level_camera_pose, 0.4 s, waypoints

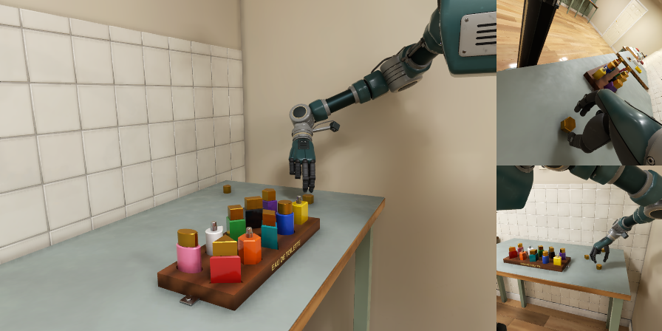R 172 262 1055, -1 100 0, -11 0 -99, 41, tips 15 19 124, 24 75 126, 6 75 125, -10 40 66, -22 39 59. Base. Camera 316, 0 18 98, 100 3 0
R543565514499600500489500401041t500500500i500500500m500500500r500500500l500500500 B500500500

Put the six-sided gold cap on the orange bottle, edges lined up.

R543569514499600500489500401040
